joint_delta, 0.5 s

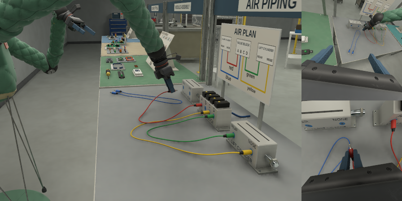R joints -52 131 28 107 -100 48 68, 804 -438 77, 34 -16 -93, -22 -97 9, 12. L joints 46 35 -27 144 -119 87 34, 578 62 319, 53 -66 -53, -72 -69 13, 110. Torso joints 656. Camera 102 -1423 434, 48 81 -32, 86 -51 0

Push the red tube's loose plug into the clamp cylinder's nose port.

R442529532426550470548488 L500500500501500500501500
